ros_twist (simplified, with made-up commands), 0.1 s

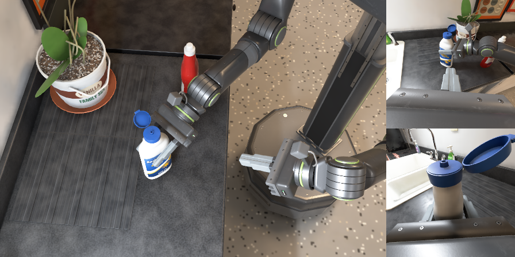R 748 -94 143, 93 9 -37, 10 -100 0, 48. L 622 101 254, 35 -82 -46, -92 -40 0, 0. Camera 953 305 1037, -33 -37 -87, -76 65 0

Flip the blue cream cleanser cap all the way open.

right_twist: {linear: {x: 0.061, y: -0.115, z: -0.003}, angular: {x: -0.01, y: 0.00, z: -0.72}}
right_gripper: {position: 0.009}
left_twist: {linear: {x: 0.000, y: 0.000, z: 0.000}, angular: {x: 0.00, y: 0.00, z: 0.00}}
left_gripper: {position: 0.000}
